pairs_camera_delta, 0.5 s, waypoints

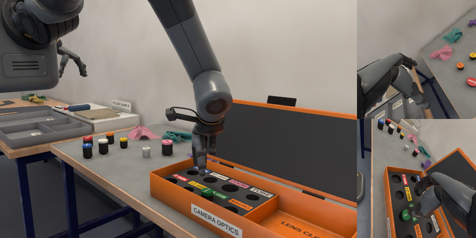R 57 117 734, 1 98 21, 1 -21 98, 51, tips 16 13 124, 27 81 125, 6 81 124, -13 40 67. L -503 -211 1352, 0 98 22, -74 15 -66, 96, tips 17 13 122, 29 -106 123, 6 -107 125, -18 -107 121. Camera 397, 0 -98 -21

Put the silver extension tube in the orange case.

R: position x=-80 y=-46 z=+172 rotation rx=+0.1 ry=-11.5 rz=-2.0 grip=-1 thumb thumb_x=+0 thumb_y=+0 thumb_z=+0 index index_x=+0 index_y=+0 index_z=+0 middle middle_x=+0 middle_y=+0 middle_z=+0 ring ring_x=+0 ring_y=+0 ring_z=+0 | L: position x=+0 y=+0 z=+0
